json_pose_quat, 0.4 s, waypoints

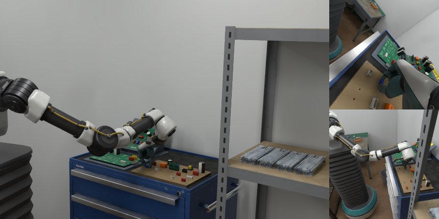R 494 -475 17, 17 -1 -98, 27 96 4, 5, tips 15 31 124, 16 60 126, 6 44 73, -10 40 64, -21 39 58. Base. Camera -1174 -1110 590, 93 31 -18, 32 -95 3
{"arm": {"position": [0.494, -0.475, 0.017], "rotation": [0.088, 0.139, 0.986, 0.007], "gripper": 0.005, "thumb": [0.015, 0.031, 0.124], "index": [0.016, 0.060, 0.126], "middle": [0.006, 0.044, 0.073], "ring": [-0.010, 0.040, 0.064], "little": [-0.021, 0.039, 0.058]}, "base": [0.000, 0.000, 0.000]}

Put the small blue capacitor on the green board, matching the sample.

{"arm": {"position": [0.494, -0.475, 0.023], "rotation": [0.085, 0.146, 0.986, 0.006], "gripper": 0.000, "thumb": [0.016, 0.038, 0.123], "index": [0.016, 0.053, 0.124], "middle": [0.006, 0.044, 0.069], "ring": [-0.010, 0.040, 0.060], "little": [-0.020, 0.039, 0.056]}, "base": [0.000, 0.000, 0.001]}
